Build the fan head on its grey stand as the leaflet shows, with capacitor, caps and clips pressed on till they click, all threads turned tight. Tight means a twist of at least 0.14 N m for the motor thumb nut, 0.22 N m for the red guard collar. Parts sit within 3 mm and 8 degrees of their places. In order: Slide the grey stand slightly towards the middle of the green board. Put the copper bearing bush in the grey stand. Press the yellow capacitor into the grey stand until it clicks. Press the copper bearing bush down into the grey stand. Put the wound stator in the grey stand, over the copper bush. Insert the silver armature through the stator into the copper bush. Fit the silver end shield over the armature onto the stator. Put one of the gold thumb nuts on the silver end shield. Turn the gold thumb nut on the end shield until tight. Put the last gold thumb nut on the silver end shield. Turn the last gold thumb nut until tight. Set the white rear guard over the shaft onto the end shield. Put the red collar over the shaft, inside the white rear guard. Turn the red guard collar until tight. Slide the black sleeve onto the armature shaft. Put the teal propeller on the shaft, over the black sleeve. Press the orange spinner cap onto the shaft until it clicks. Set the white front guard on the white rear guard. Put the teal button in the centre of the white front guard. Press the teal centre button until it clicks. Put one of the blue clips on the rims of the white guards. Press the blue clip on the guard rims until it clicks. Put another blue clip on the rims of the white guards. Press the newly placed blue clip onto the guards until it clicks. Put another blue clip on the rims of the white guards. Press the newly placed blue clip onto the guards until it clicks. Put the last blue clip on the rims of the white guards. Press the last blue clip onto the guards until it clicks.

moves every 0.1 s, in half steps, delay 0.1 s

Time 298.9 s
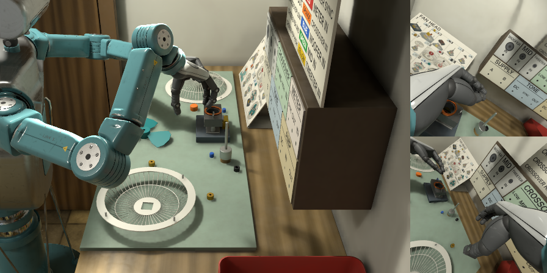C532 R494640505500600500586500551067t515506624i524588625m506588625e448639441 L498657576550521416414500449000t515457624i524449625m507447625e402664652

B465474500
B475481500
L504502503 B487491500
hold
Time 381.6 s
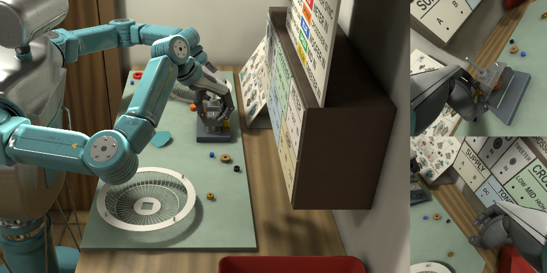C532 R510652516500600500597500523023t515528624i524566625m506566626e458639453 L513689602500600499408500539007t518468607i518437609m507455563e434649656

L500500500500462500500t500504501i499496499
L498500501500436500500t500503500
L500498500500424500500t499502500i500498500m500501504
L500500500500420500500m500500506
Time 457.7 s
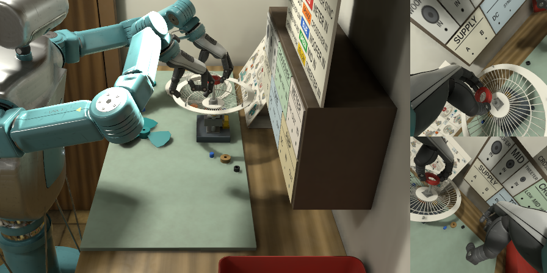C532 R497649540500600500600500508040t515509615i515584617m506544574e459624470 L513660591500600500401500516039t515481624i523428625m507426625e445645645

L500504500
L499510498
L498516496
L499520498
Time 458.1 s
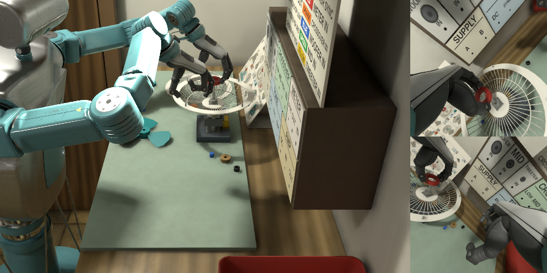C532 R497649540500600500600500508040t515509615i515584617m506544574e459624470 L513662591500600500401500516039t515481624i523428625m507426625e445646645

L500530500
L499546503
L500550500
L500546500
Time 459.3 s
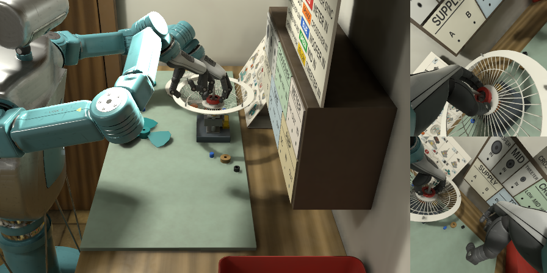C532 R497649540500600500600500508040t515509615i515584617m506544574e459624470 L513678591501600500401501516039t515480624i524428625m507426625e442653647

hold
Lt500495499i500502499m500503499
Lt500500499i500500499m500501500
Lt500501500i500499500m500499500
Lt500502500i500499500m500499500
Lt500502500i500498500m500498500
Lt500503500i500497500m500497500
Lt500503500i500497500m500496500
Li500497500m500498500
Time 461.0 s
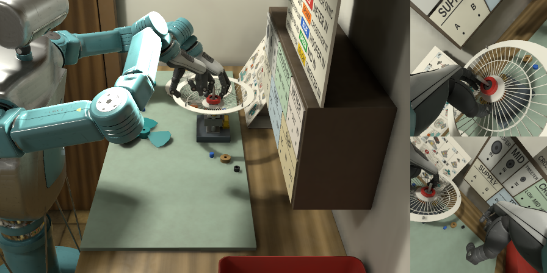C532 R497649540500600500600500508040t515509615i515584617m506544574e459624470 L510678599500600500401500515052t515485624i524416625m507420626e438653652

L497502432
L479502419i501509500
L492500437i500509500m500504499
L539500471i500503500m500509498
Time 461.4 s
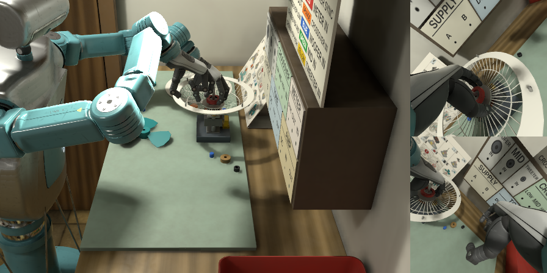C532 R497649540500600500600500508040t515509615i515584617m506544574e459624470 L508678585500600500401500515051t515485624i524422625m507417626e444654645

L557500507i500499500
L527502536m500501500e491492513
L505500554m500499501
L515500564t496499500i500499500
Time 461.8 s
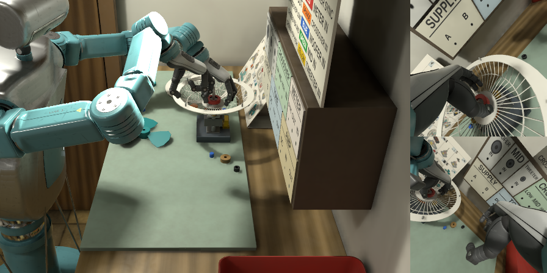C532 R497649540500600500600500508040t515509615i515584617m506544574e459624470 L515678590499600500401499516053t519489624i524421625m506421625e444653645

L504502556t495496500
L459500539t495493500
L444500504t499497500
L473498464t501499500
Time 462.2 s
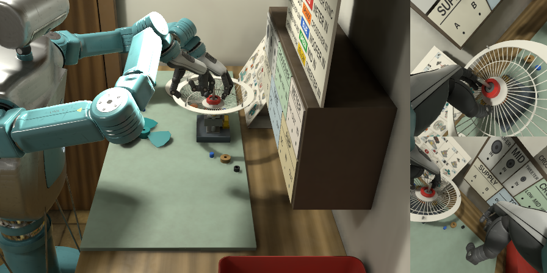C532 R497649540500600500600500508040t515509615i515584617m506544574e459624470 L510678598500600500401500515051t514485624i524417625m506420625e438653652

L492502432
L480502416i501508500
L492500437t500501500i501509500
L540500473i500503500m500509499
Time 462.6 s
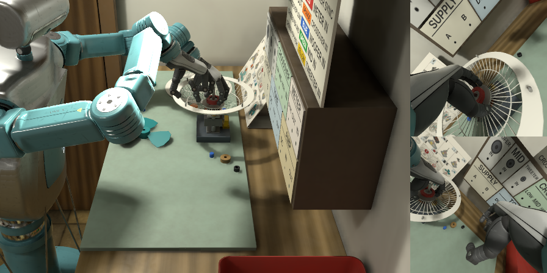C532 R497649540500600500600500508040t515509615i515584617m506544574e459624470 L508678585500600500401500515051t515485624i524421625m506417626e444654645

L558500509i500499500m500505499
L525502536m500501500
L505500554m500499500e476494532
L516500562t497498500
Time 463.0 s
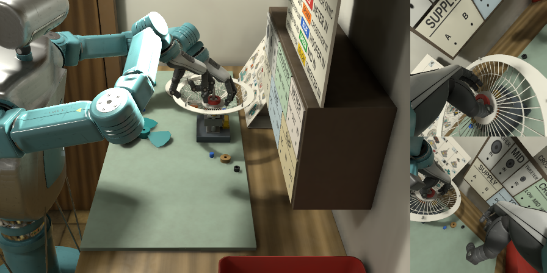C532 R497649540500600500600500508040t515509615i515584617m506544574e459624470 L515678590499600500401499516054t518490625i524421625m506421625e444654645

L504500556t496495500
L459502539t497492500
L443500507t499497500
L473498464
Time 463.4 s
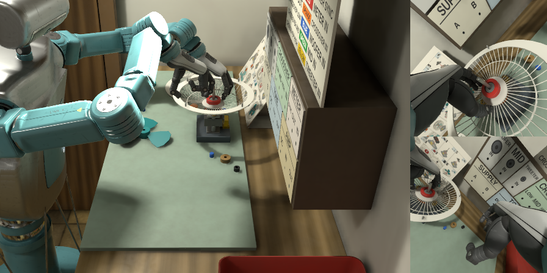C532 R497649540500600500600500508040t515509615i515584617m506544574e459624470 L510678599500600500401500515051t514485625i524417625m506421625e438654652

L492502432t501501500i500504500
L480500416i501508500
L492500437i501509500
L542500472i500503500m501509499
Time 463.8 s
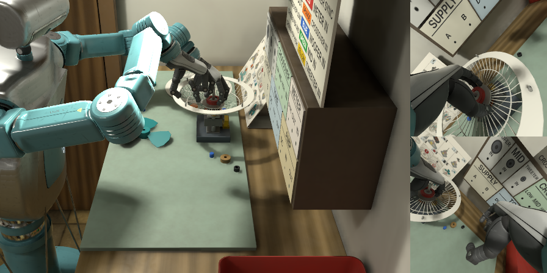C532 R497649540500600500600500508040t515509615i515584617m506544574e459624470 L508678585500600500401500515051t515486625i524421625m506417626e444654645

L558500509i500499500
L525502536m500501500e491492513
L505500554
L517500563m500499500
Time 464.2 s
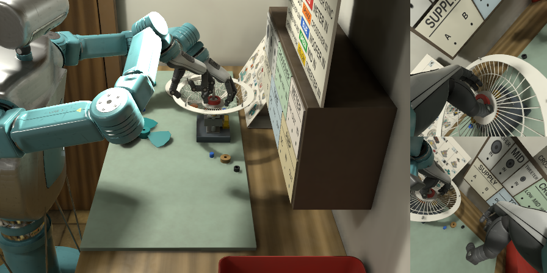C532 R497649540500600500600500508040t515509615i515584617m506544574e459624470 L515678590499600500401499516053t519490625i524421625m507421625e444653645

L515502551t495495499
L488502524t495492499
L471500506t498495499
L479498499t500499500
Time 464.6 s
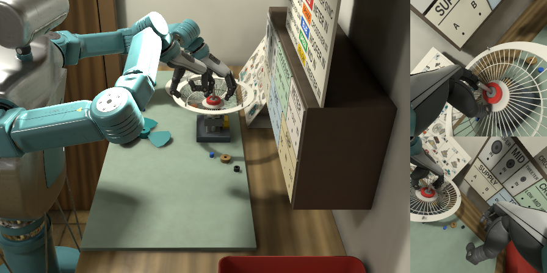C532 R497649540500600500600500508040t515509615i515584617m506544574e459624470 L514678597500600500401500516049t513485624i524421625m507421625e440653649

Lt501501500
hold
hold
L482498509
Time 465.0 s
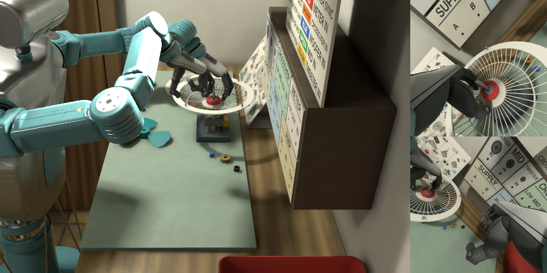C532 R497649540500600500600500508040t515509615i515584617m506544574e459624470 L513678597500600500401500516050t514485624i524421625m507421625e440653650

L466500513
L478500484
L498502447i500504500
L490502422i501507500
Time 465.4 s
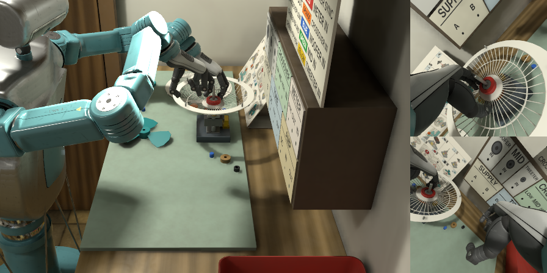C532 R497649541500600500600500508040t515509615i515584617m506544574e459624470 L510678594500600500401500515054t514485624i523413625m507420625e440654650

L480502425i501510500
L515502454i501508499m500507499
L557502489i500501500m500508500e527490469
L546502524i500498500m500502500
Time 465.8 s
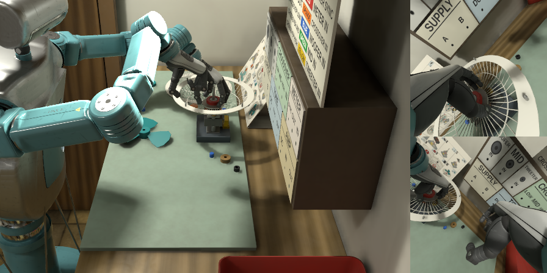C532 R497649540500600500600500508040t515509615i515584617m506544574e459624470 L514679585499600500401499516048t514486624i524424625m506421625e446654642

L511500548
L507498562m500499500
L517500561t496497500i500499500
L485500546t496494500
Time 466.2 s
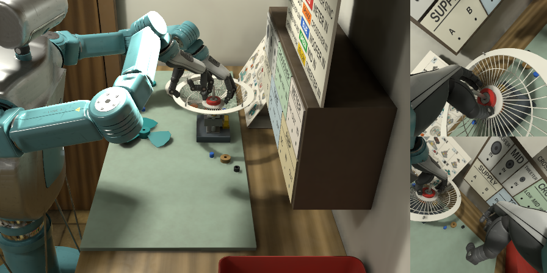C532 R497649540500600500600500508040t515509615i515584617m506544574e459624470 L517678595500600500401499516054t516490624i524421625m507421625e442653647

L443500525t498494500
L452498486t500498500
L487500448t501500500
L490502422i501506500
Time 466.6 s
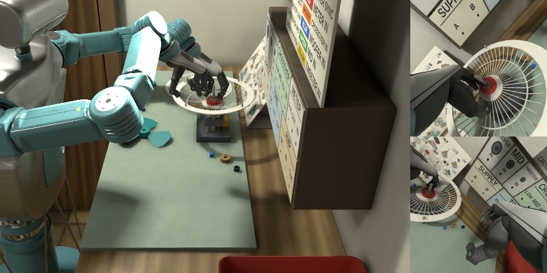C532 R497649541500600500600500508040t515509615i515584617m506544574e459624470 L510678595500600500401500515053t514485624i523413625m506420625e440654650

L480502425i501510500
L510502454
L553502489i500501500m500508499e526490471
L544502525m500503499
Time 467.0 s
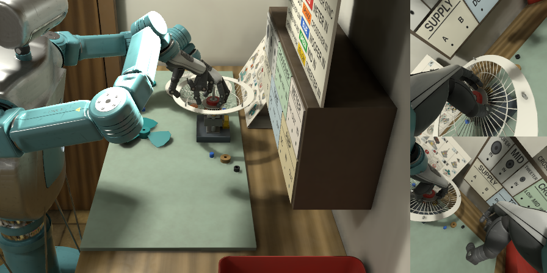C532 R497649540500600500600500508040t515509615i515584617m506544574e459624470 L513679585500600500401499516049t515485624i524423625m506421625e446654643

L508500547i500498500m500501500
L500498561m500499500
L510500555t496499500
L500502513t496498500
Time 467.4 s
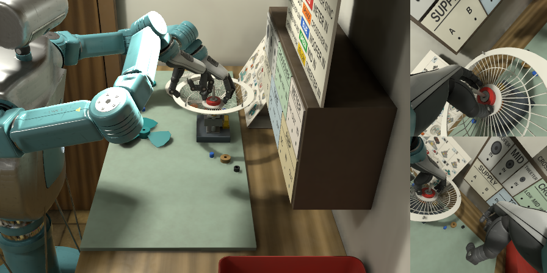C532 R497649540500600500600500508040t515509615i515584617m506544574e459624470 L515679595500600500401500516051t516487624i524421625m506421625e442653648

L479504472500494500500t499498500
L479502468500454500500t500499500
L491502487500420500500
L501498497500438500500
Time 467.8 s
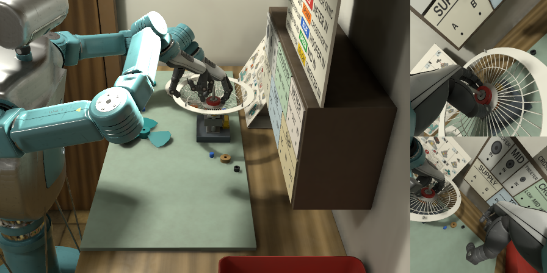C532 R497649540500600500600500508040t515509615i515584617m506544574e459624470 L512679591499600500401499485050t514486624i524421625m506421625e445654643

L500500500500476500500t501500500
hold
hold
hold
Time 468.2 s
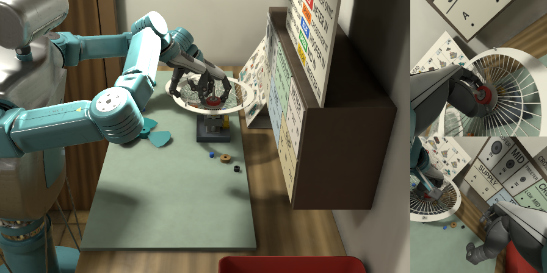C532 R497649540500600500600500508040t515509615i515584617m506544574e459624470 L512679591500600500403499475050t515486624i524421625m506421625e447654641

L501498502
Lt500497500i500503500m500502500
L501498502500502500500t500495500i500505500m500505500
L501500502500506500500t500495500i500505500
L501500502500510500500t500496500i500505500m500505500
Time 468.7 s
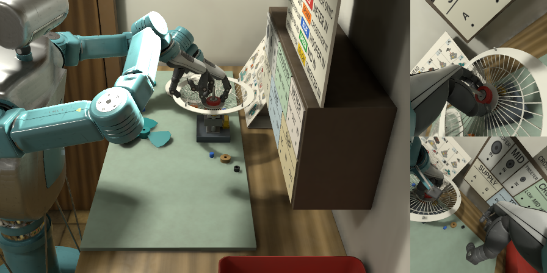C532 R497649540500600500600500508040t515509615i515584617m506544574e459624470 L513679592500600500403499477042t515482624i524425625m506424625e446654642

L500500500500510500500t500501500i500501500m500505500
L499500498500510500500t500495499i499502499m500502499
L497500499500514500500t500483497i499507499m500506498
L498500501500530500500t501473493i499513497m500511496
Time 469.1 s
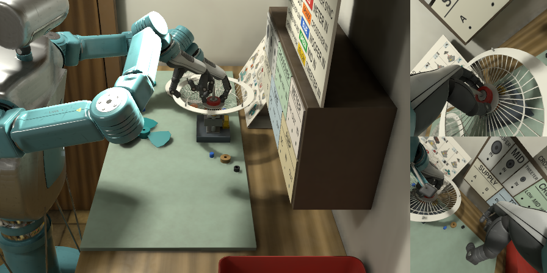C532 R497649540500600500600500508040t515509615i515584617m506544574e459624470 L512679592499600500401499485039t516480624i524426625m506426625e445654643

L500500500500548500500t501472492i499514497m500513496e480496526
L500500500500556500500t501472492i498516497m499514496
L500500500500558500500
L500500500500560500500
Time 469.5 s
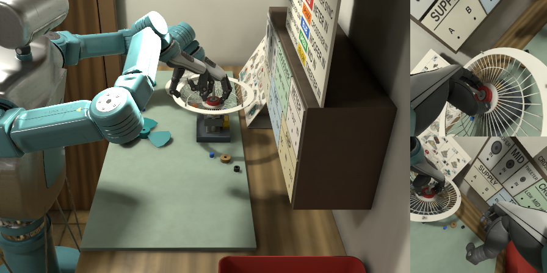C532 R497649540500600500600500508040t515509615i515584617m506544574e459624470 L512679592500600500403499523037t516479624i524427625m506426625e442654648

L500500500500560500500
L500500500498560501500
L500500500500558500500
L500500500500558500500
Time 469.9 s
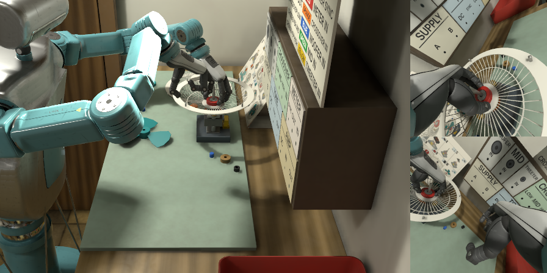C532 R497649540500600500600500508040t515509615i515584617m506544574e459624470 L512679592499600500422500562037t516479624i524427625m505427625e441654649

L498500501500560500500
L498500501500560500500
L500500500499560498500
L500500500499560498500
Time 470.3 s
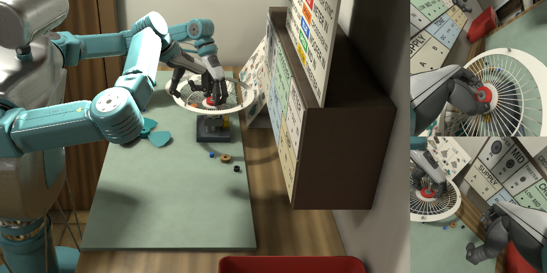C532 R497649540500600500600500508040t515509615i515584617m506544574e459624470 L512679592500600499456500590037t515479624i524427625m505426625e445654644

L500500500502556499500
L500500500502534499500
hold
L499500503500502500500
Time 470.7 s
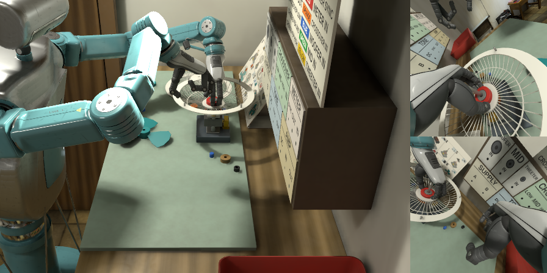C532 R497649540500600500600500508040t515509615i515584617m506544574e459624470 L512679591500600499481501598037t515479624i523427626m505426625e448653639

hold
hold
L499500503t502474493i499515497
L499500503502496499500t501487497i499507498m500507498
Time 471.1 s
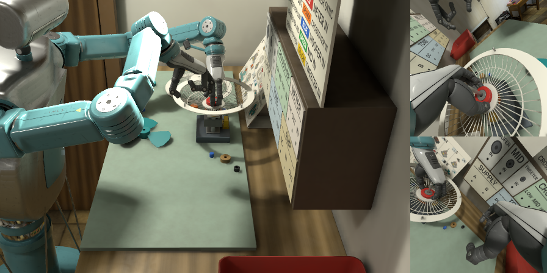C532 R497649540500600500600500508040t515509615i515584617m506544574e459624470 L512679591500600499481501598037t515479624i524426626m505426625e449653639

L500500504502492499500t500501500i499500500m500501500
L500500504500488500500t500501500i500499500m500499500
L500500504500488500500t500502500i500499500m500499500
L500500504502490499500t500502500i500499500m500499500
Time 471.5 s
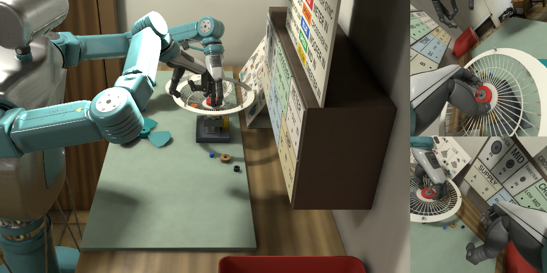C532 R497649540500600500600500508040t515509615i515584617m506544574e459624470 L512679591500600499475501597042t515480624i524423626m505423626e447654640

L501502502502484499500t500504500i500498500m500498500e489496514
L501502502501450502500t500506500i500497499m500496499
L499500503501414502500t500504500m501496499
L498500501500396500500m501499500
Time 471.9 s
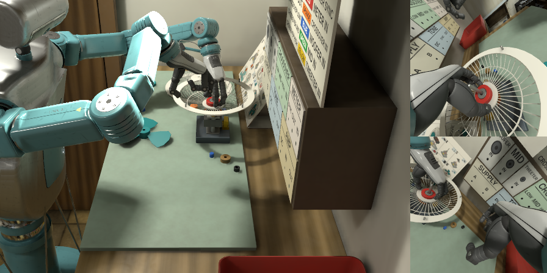C532 R497649540500600500600500508040t515509615i515584617m506544574e459624470 L512679592499600501443499582051t515485624i524419625m506419625e443654646

L500500500500394500500m501501500
L500500500498394501500i500501500m500502500
L500500500498394501500i500502500
L502498499500394500500
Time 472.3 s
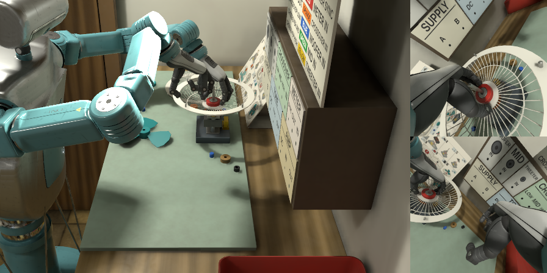C532 R497649540500600500600500508040t515509615i515584617m506544574e459624470 L512679592498600500402499519051t515486624i524420625m506420625e442653648

L502498499500394500500
L502500499500392500500e547490438
L501500497501392502500e549468433
L499500498501394502500e546444432
